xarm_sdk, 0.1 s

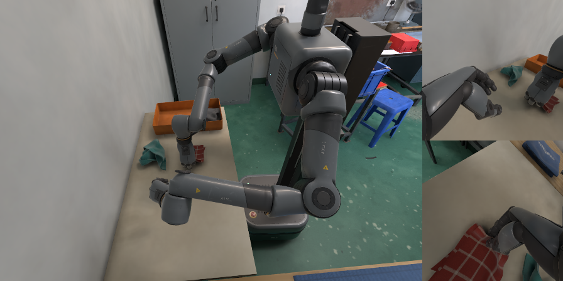R 489 104 21, 2 -38 -93, -6 92 -38, 0, tips 17 36 124, 24 51 125, 6 53 125, -13 48 121. L 543 308 142, -19 -61 -77, -96 29 1, 34, tips 16 -21 124, 26 -72 124, 6 -72 125, -15 -72 121. Base. Camera 376 719 780, 2 -70 -71, -100 2 -4
right.set_servo_cartesian([489.1, 104.5, 20.6, -157.9, -0.3, -176.2])
right.set_gripper_position(0)
right.move_thumb(16.5, 36.0, 123.5)
right.move_index(23.8, 50.9, 125.0)
right.move_middle(5.6, 52.6, 125.0)
right.move_ring(-12.6, 47.8, 121.1)
left.set_servo_cartesian([543.4, 307.9, 141.5, 179.3, -39.9, -106.1])
left.set_gripper_position(298)
left.move_thumb(16.5, -21.5, 124.0)
left.move_index(25.8, -71.5, 124.3)
left.move_middle(5.6, -71.8, 124.6)
left.move_ring(-14.8, -72.1, 121.1)
base.move(0.0, 0.0, 0.0)

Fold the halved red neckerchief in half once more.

right.set_servo_cartesian([489.2, 102.8, 25.0, -158.5, -0.2, -176.5])
right.move_thumb(21.6, 71.5, 106.0)
right.move_index(21.7, 30.1, 114.8)
right.move_middle(5.6, 40.9, 118.9)
right.move_ring(-12.2, 48.0, 121.3)
left.set_gripper_position(296)
left.move_thumb(16.6, -21.8, 124.0)
left.move_index(25.8, -71.3, 124.3)
left.move_middle(5.6, -71.5, 124.2)
left.move_ring(-15.3, -71.5, 120.5)
